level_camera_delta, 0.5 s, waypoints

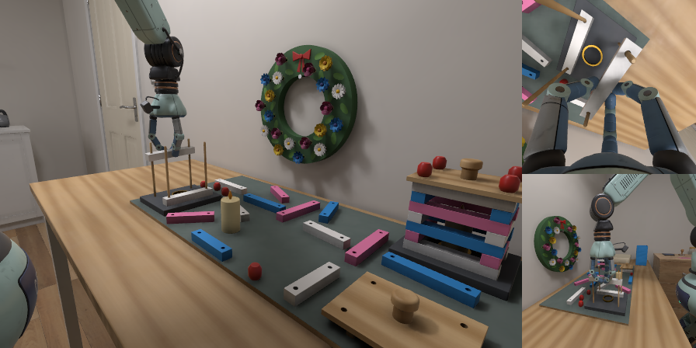R -247 141 779, 0 100 -3, -71 2 70, 17, tips 0 -25 147, 8 8 144, -10 8 144. Base. Camera 283, 0 25 97, 100 -1 0

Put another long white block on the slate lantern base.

R500592500500500500485t500507498i499496499m501497499 B500500500
